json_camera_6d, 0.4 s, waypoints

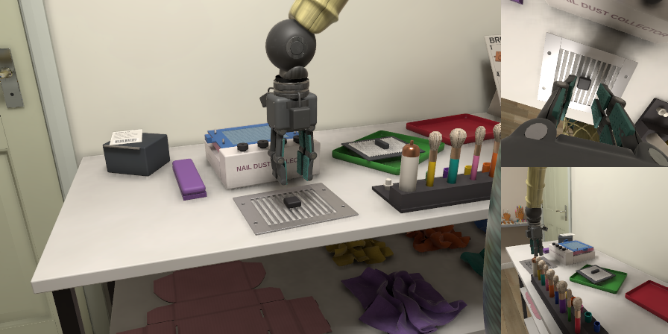R 80 5 816, 5 93 37, 95 -15 26, 39. Base. Camera 387, -4 -93 -37
{"arm": {"position": [0.080, 0.005, 0.816], "rotation": [-0.294, -0.339, 0.894, 0.955, -0.148, 0.257], "gripper": 0.039}, "base": [0.000, 0.000, 0.000]}

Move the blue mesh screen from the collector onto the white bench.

{"arm": {"position": [0.084, -0.073, 0.834], "rotation": [-0.291, -0.343, 0.893, 0.956, -0.144, 0.256], "gripper": 0.034}, "base": [0.000, 0.000, 0.000]}
